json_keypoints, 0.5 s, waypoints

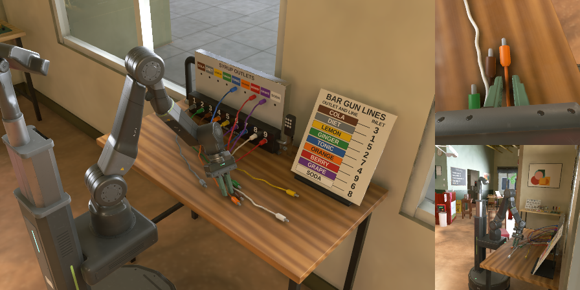R 406 -250 17, -11 -49 -87, -98 22 0, 16. Base. Camera -513 -1095 1061, 59 58 -56, 70 -72 0
{"arm": {"points": [418.8, -191.8, 121.0, 423.5, -254.1, 16.9, 388.0, -246.2, 17.0]}, "base": [0.0, 0.0, 0.000]}

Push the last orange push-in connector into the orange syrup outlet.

{"arm": {"points": [419.2, -192.0, 120.7, 416.3, -252.5, 16.6, 396.4, -248.1, 16.6]}, "base": [0.1, 0.0, 0.000]}
